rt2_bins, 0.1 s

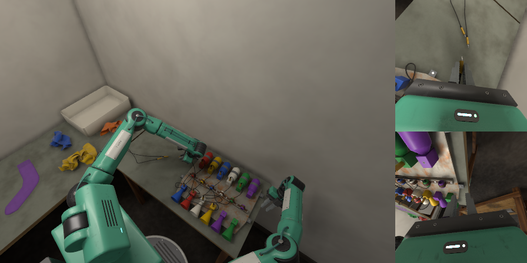R 682 -309 104, -48 21 -85, 15 -94 -31, 22. L 588 246 112, -15 58 -80, 87 46 17, 10. Base. Camera 154 -285 1145, 48 44 -76, 69 -73 1

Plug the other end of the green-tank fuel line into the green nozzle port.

0 128 128 128 128 128 128 204 132 117 146 122 113 132 254 128 128 128
